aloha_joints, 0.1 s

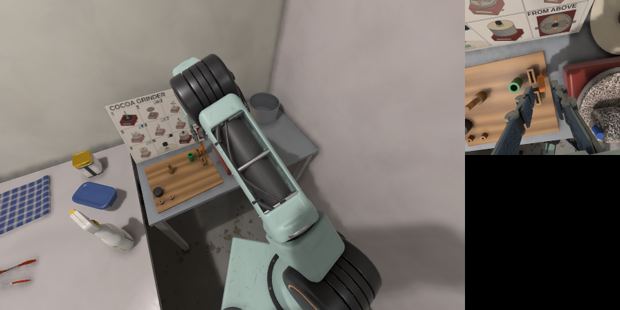R joints -49 58 -20 69 21 56 -15, 523 385 132, 0 0 -100, 66 -75 0, 31. Torso joints 334. Base. Camera -8 147 769, 58 10 -81, 17 -99 0
[-0.860, 1.014, -0.357, 1.206, 0.365, 0.979, -0.269, 0.23, 0.334, 0.000, 0.000, 0.000]

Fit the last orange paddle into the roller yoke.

[-0.862, 1.024, -0.360, 1.204, 0.372, 0.973, -0.246, 0.23, 0.334, 0.000, 0.000, 0.000]
